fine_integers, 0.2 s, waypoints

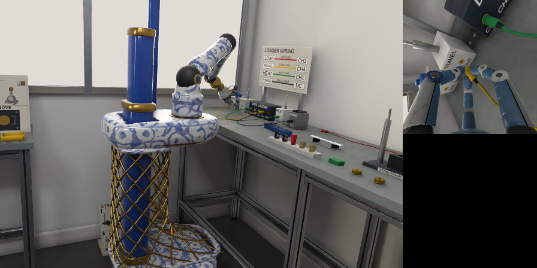R 572 400 905, 77 1 -64, -64 0 -77, 13, tips 0 -19 147, 13 2 145, -11 1 144. Base. Camera -558 -1350 1190, 45 86 -23, 89 -44 7
57195,39969,90480,-16981,16888,-7904,1300,0,-1909,14700,1319,193,14506,-1098,146,14437,0,0,0

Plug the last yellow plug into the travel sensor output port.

58150,40165,90091,-16974,16865,-7953,0,0,-1901,14700,-102,81,13886,285,19,13768,7,-1,-2
